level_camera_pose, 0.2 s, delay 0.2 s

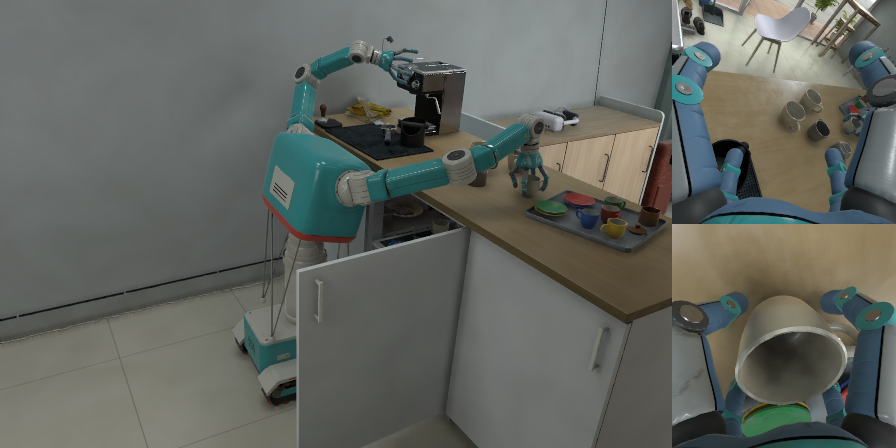R 679 731 1867, 15 99 2, 84 -12 -53, 76, tips 0 -44 123, 45 0 123, 0 46 123, -46 0 124. L 308 441 2389, 97 24 -7, 22 -94 -25, 120, tips 0 67 123, 66 0 123, 0 -67 123, -66 0 123. Base. Camera 1618, 1 43 90, 100 -3 0
R670683717515599502584488447076t500500500i500500500m500500500r500500500 L577610847597524493522406475120t500500500i500500500m500500500r500500500 B500500500

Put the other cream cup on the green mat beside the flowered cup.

R670683717515599502584488447062t500508500i492500500m500493500r507500500 Lt500499500
